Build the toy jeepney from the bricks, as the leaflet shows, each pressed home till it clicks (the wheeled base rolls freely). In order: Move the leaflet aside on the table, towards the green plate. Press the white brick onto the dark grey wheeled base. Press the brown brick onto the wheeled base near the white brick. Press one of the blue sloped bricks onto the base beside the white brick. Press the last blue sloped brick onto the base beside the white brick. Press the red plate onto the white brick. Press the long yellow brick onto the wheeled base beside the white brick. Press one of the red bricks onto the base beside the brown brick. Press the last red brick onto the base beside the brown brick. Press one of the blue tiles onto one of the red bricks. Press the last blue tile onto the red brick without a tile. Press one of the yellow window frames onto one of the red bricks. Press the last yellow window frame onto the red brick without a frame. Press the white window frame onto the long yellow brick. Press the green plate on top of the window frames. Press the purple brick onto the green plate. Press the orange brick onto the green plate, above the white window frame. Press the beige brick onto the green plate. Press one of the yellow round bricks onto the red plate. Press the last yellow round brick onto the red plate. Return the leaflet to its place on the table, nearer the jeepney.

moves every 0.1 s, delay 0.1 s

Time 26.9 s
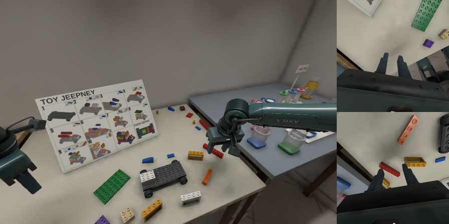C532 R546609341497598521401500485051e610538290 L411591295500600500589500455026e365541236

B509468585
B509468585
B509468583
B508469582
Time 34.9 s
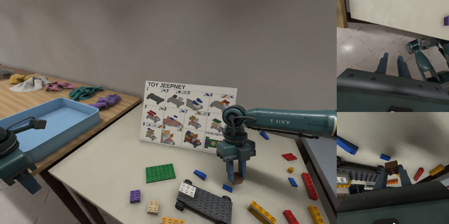C532 R550612310504591458600500509031e609544292 L411591295500600500589500455026e365541236

R454498475500535501500
R453498475500533501500
R455498476500529501500
R472498485500518500500
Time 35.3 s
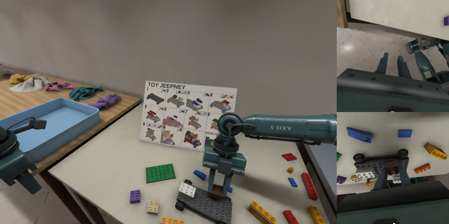C532 R531611299484591461593500463031e608545293 L411591295500600500589500455026e365541236

R490499495
R499500500
hold
hold
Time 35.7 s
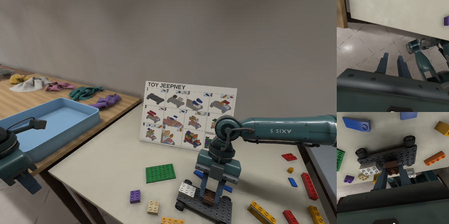C532 R528611297482591462590500457031e608545293 L411591295500600500589500455026e365541236

R503502498499500501500
R505503496
R503505497
R501506499e499500500
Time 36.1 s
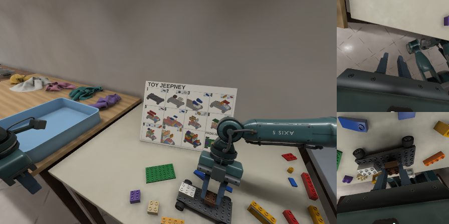C532 R530612296481590461590500457031e609546292 L411591295500600500589500455026e365541236

R500505500e499498501
R501503500
hold
R500501501
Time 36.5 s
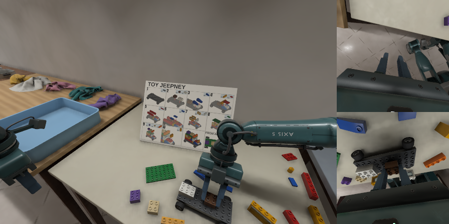C532 R530613296481590461591500457031e609546292 L411591295500600500589500455026e365541236

hold
hold
hold
R500500499
